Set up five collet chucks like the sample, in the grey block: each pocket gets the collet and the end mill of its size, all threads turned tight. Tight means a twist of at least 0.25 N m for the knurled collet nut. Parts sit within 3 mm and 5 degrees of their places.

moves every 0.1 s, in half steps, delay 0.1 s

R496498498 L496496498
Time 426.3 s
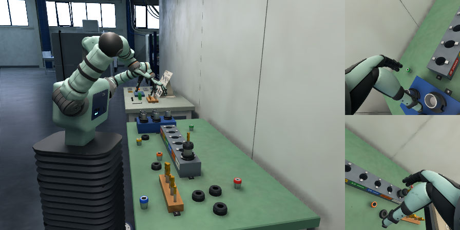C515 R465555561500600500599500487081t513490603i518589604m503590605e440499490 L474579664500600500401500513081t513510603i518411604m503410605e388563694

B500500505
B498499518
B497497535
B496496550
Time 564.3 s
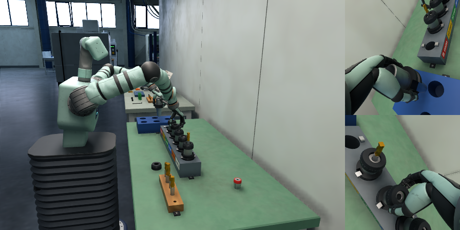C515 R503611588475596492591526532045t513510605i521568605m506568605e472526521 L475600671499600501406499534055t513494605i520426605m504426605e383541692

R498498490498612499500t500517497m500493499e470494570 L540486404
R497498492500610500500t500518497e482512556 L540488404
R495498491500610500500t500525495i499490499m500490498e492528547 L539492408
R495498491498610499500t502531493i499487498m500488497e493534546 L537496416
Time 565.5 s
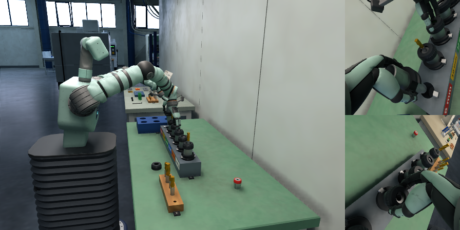C515 R503611587492597524531525409045t512509604i520567605m506567605e465528541 L493603634500600500406500534055t511494605i520426605m505426605e413545686

Rt502516498i499494499m500494499 L497492496
R497498496500496500500t501505500i500498500m500498500 L495498496
R497498496500488500500t500499500i500501500m500501500 L494506495
R499498497502466501500i500501500m500501500 L494518495498498499500
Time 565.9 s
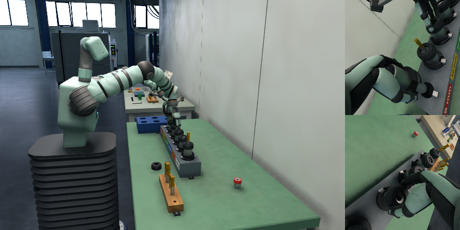C515 R503611587492597524533525409046t512508604i520567605m505567605e465528541 L493604634500600500406500534055t513494605i520426605m505426605e413545686

R499498497502442501500t499499500i500502500m500502500 L495524496
R498498499500418500500t499499500i500503500m500502500 L495528496
R500496500500402500500t500495500i500506500m500506500 L495530496
R500496500502396501500t500494500i500506500m500507500 L495532496
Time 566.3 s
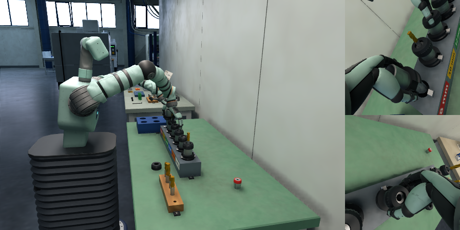C515 R504611587482597518567525430051t512506604i520569605m505569605e467527535 L493611634500600499406500533055t513494605i520426605m504426605e414549686

R498496499502396501500t500497500m500505500 L497530496
R497496501503396499500 L497524496
R496496503503396499500t500501500 L497518496
R496496503502396501500t500501500e526542448 L496512498
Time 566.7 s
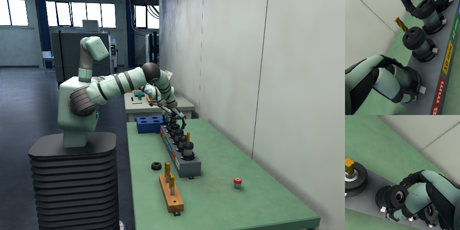C515 R504611587474597500597526500061t512502605i520575605m505575605e474530522 L493620634500600499406500533055t513494605i520426605m504426605e415554686

R496496500500396500500 L496508498
R493496501502396501500 L497504496
R494496499502396501500 L497500496
R495498497502396501500 L497498496
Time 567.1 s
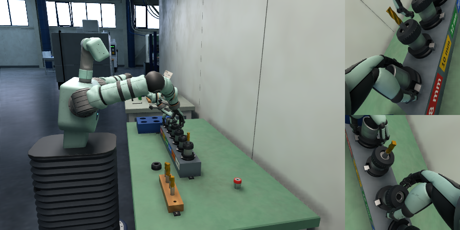C515 R503611588482597481568526569061t512502605i520575605m505576605e479539511 L493624634500600499406500533055t512494604i520426605m504426605e416556686

R495496497502396501500
R492498498500396500500
R492498498500396500500 L497494496
R493498496500396500500
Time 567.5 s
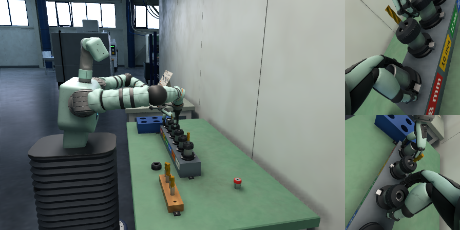C515 R503611588501597474497526597061t512502605i520575605m505576605e481552508 L493625634500600500406500533055t512494604i520426605m504426605e416557686

R494498495500396500500e493528550
R494496495500396500500
R495496493500396500500
R495498493498396499500
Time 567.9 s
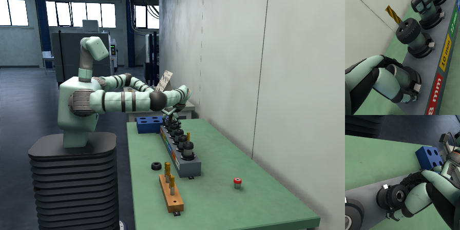C515 R503611588519597483429525565061t512502605i520575605m505576605e480559517 L493625634500600499406500533055t512494604i520426605m504426605e416556686

R496496494499398497500
R497496492499398497500
R497496492499396497500
R497496492497396496500
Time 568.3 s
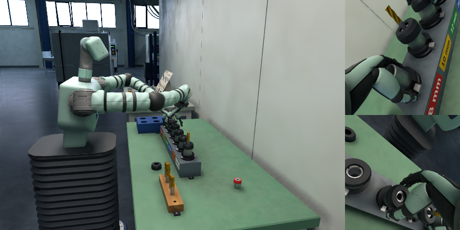C515 R503611587525597503403525495061t512502605i520575605m505576605e477562528 L493625634500600499406500533055t512494604i520426605m504426605e416556686

R499496493497396496500
R501494494499396497500e493498519
R501494494499404497500e498488508
R500494496499440497500
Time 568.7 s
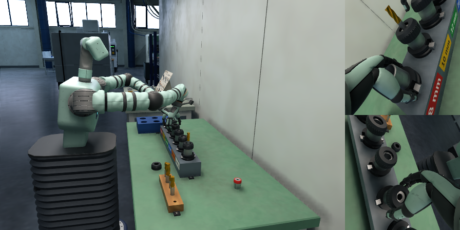C515 R503611587516597520437526427061t512502605i520575605m505576605e475562533 L493625634500600499406500533055t512494604i520426605m504426605e416556686

R497496496498480499500
hold
hold
hold
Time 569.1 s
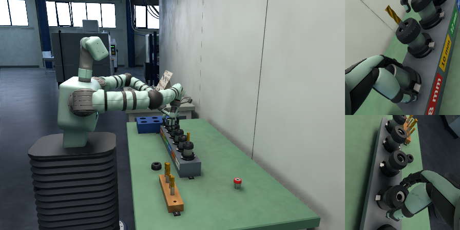C515 R503611587511597523459525413061t512502605i520575605m505576605e475561533 L493625634500600499406500533055t512494604i520426605m504426605e416556686

hold
hold
R495496496
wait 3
R497496496500502500500t500505500i500494500m500495500
R497496496500504500500t500511500i500489500m500489500
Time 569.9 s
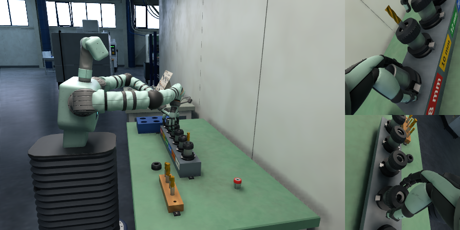C515 R503611587511597523459525413061t512502605i520575605m505576605e475561533 L493625634500600499406500533055t512494604i520426605m504426605e416556686

R497496496501506498500t500505500i500498500m500497500
R497496496501510498500t501518498i500492499m500492498
R496496498502534501500t503532493i499485498m500486496
R495496497502562501500t504541487i498480496m499481494
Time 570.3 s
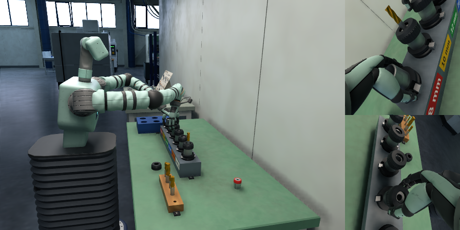C515 R503611587513597522454526415048t512509605i520569605m505569605e475560533 L493625634500600499406500533055t512494604i520426605m504426605e416556686

R494496499500586500500
R494498499500602500500t505541485i498478495m499479494
R493498501502610501500t504538488i498479496m500480495
R495498502502610501500t503533491i499483497m500484496
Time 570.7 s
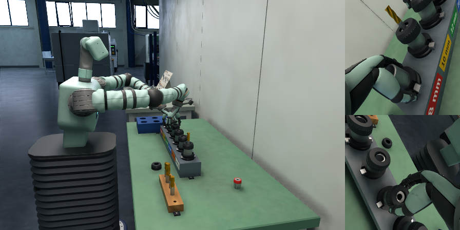C515 R503611587523597511413526458044t512511605i520567605m505568605e476559533 L493625634500600499406500533055t512494604i520426605m504426605e416556686

R497498501500610500500t502526494i499486498m500487497
R499498502500610500500t502519496i499490499m500491498
R500498500503610499500t501514498i498493499m500493499
R503498499503610499500t501511499i498494500m500495500
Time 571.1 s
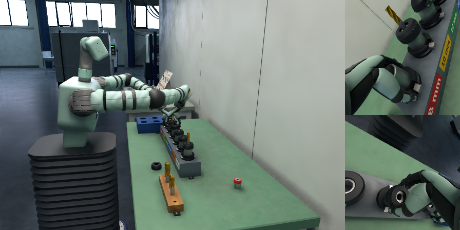C515 R503611588524597489411526538045t513510605i521567605m506568605e479558523 L493625634500600499406500533055t512494604i520426605m504426605e416556686

R503498499502610501500t501513499m500493499
R503498499502610501500t501519497i499490499m499490498
R504498497501610498500t502529494i499485498m499486497
R504498495501610498500t503535491i498483497m499484496e497448479
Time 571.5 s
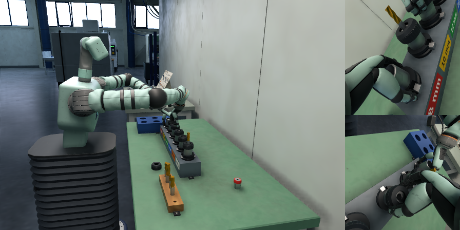C515 R503611588507597475470526592046t513509605i520567606m506568605e481554511 L493625634500600499406500533055t512494604i520426605m504426605e416556686

R503498495500610500500i498483496m500483495
R504498493500610500500t502533491i498483497m500484496
R502498492500612500500t502531492i498484497m500485496
R502498492501612498500t502529493i498486497m499487496e476432548
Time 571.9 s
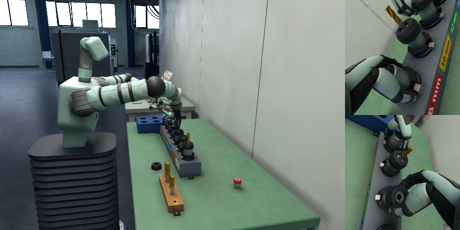C515 R503611588486597478549526583044t513510605i520567605m506567605e479541510 L493625634500600499406500533055t512494604i520426605m504426605e416557686

R500498491501610498500t502525495i498487498m499488497e471440559
R498498490498610499500t501522496i499489499m500490498
R498498490498612499500t501520497i499490499m500490498
R498498490498610499500t500519497m500491498
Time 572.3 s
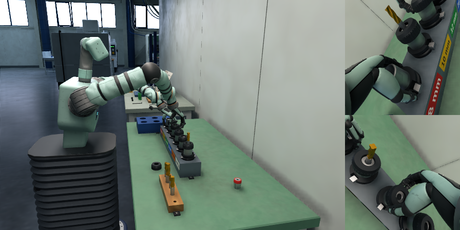C515 R503611588474597496595526517045t513510605i520567605m505568605e473527521 L493625634500600499406500533055t512494604i520426605m504426605e416557686

R496498489498610499500t500518497 Lt503458488i498522497m501522495
R495498491498612499500t500520496
R495498493500612500500t501526495i498487498m500488498
R495498493500602500500t501530493i498486497m500487497e491528540
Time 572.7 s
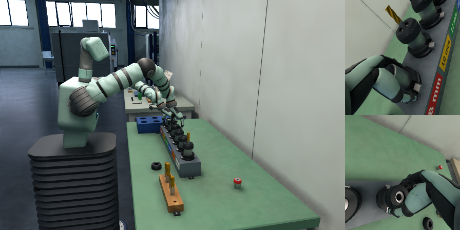C515 R503611587480597516575526439045t513509605i520567606m506567605e466524535 L493625634500600499406500533055t512494604i520426605m505426605e416557686

R494498495498562499500t502531492i498485497m499486496
Rt502531493
Rt502529494i498487498m499487497
R497498496500500500500t502527494i499488498m500488497
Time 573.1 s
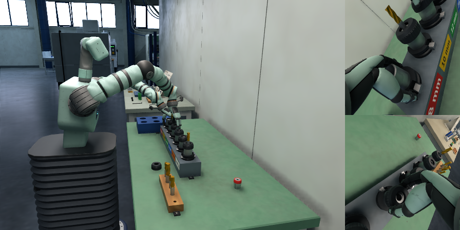C515 R503611587490597524537526411044t512510604i520566605m505567605e465527541 L493625634500600499406500533055t512494604i520426605m505426605e416557686

Rt502525495i499489498m500490497
Rt502522496i499491499m500491498
Rt501516498i499493499m500494499
R497498496500496500500t500505500i500498500m500498500
R497498496500488500500t500499500i500501500m499500500
R497498496501466498500m500501500
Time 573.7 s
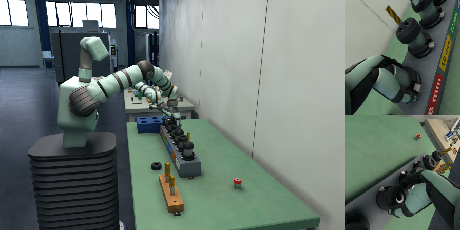C515 R503611587490597523538526411046t513509605i520567605m505567606e465527541 L493625634500600499406500533055t512494604i520426605m505426605e416557686

R499498497501440498500t499499500i500502500m500502500
R500496500500418500500t499499500i500502500m500503500
R500496500500402500500t499495500i500505500m500505500
R500498500500396500500t500495500i500507500m500507500
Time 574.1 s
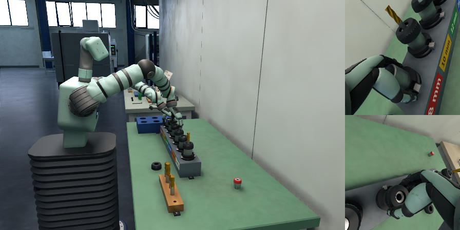C515 R503611587481597517571525435050t513506605i520569605m505569606e467526535 L493625634500600499406500533055t512494604i520426605m505426605e416557686

R499496502502396501500i500505500m500505500
R499496502502396501500t500499500
R497496501503394499500e530534439
R496498500502394501500t500501500
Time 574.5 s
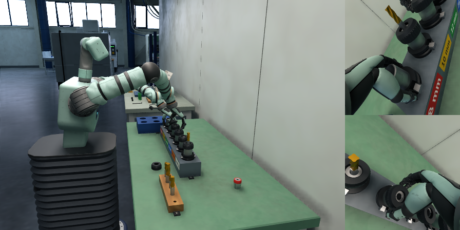C515 R503611588474597498596526506061t513502605i520575605m505576606e474529521 L493625634500600499406500533055t512494604i520426605m505426605e416557686

R495498502502396501500
R496498500502396501500
R495496497502396501500
R495496497502396501500
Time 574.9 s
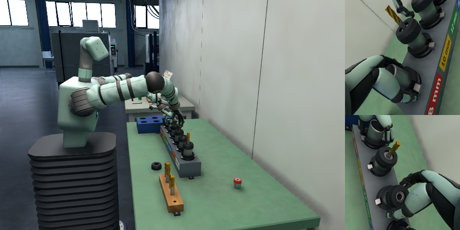C515 R503611588484597480562526574060t513503605i520575605m505576606e479539510 L493625634500600499406500533055t512494604i520426605m505426605e416557686

R494498499502396501500
R495498497500396500500
R493498496500394500500
R493498496500394500500 Lt504457488
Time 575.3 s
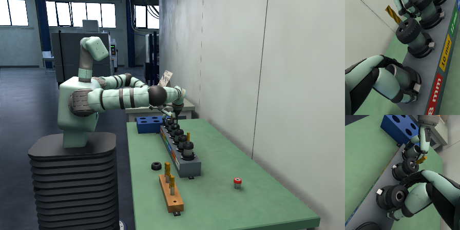C515 R503611588503597475489526596060t513503605i520575605m505576606e481553509 L493625634500600499406500533055t512494604i520426605m505426605e416557686

R494498495500396500500e494524553
R494498495500396500500
R495496493498394499500
R495496493499394497500
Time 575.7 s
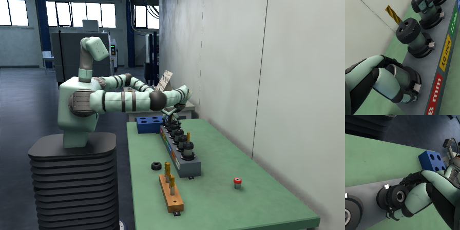C515 R503611588520597485423525558060t513503605i520575605m505576606e480559518 L493625634500600499406500533055t512494604i520426605m505426605e416557686

R495496493499396497500
R497496492498396499500
R499496493499394497500
R499496493499394497500
